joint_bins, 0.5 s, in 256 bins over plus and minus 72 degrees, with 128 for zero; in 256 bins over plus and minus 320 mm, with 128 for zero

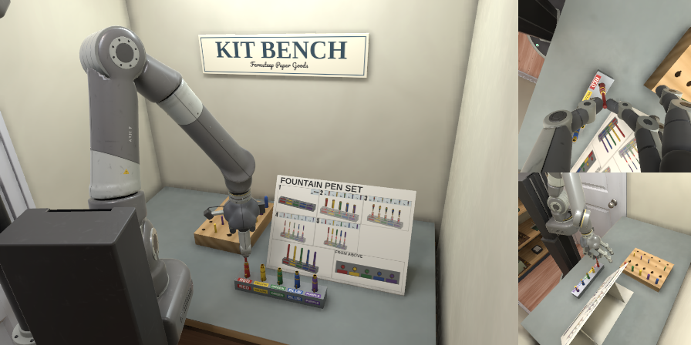R joints -11 16 -52 140 21 37 -86, 346 -204 142, 7 1 -100, 98 19 7, 2, tips 0 -14 175, 30 95 176, 0 11 177, -30 94 176. Torso joints 798. Base. Camera -603 -365 875, 89 10 -45, 8 -100 -6

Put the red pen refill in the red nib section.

131 130 131 128 133 126 125 0 128 128 128 128 128 128 128 128 128 128 128 128 128 128 128 128
